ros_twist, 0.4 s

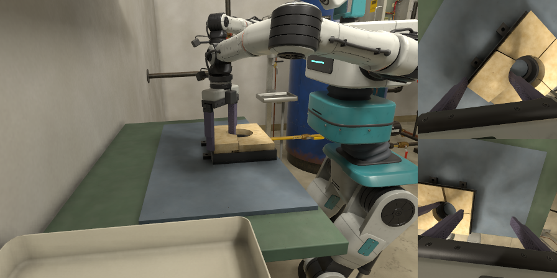R 451 -162 169, 0 0 -100, 8 -100 0, 128. L 458 78 69, 1 -1 -100, -61 -80 0, 108. Base. Camera 493 883 356, 1 -94 -33, -100 1 -4

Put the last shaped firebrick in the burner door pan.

right_twist: {linear: {x: 0.000, y: 0.000, z: 0.000}, angular: {x: 0.00, y: 0.00, z: 0.00}}
right_gripper: {position: 0.128}
left_twist: {linear: {x: 0.000, y: 0.000, z: -0.026}, angular: {x: 0.00, y: 0.00, z: 0.00}}
left_gripper: {position: 0.098}
cmd_vel: {linear: {x: 0.000, y: 0.000}, angular: {z: 0.000}}
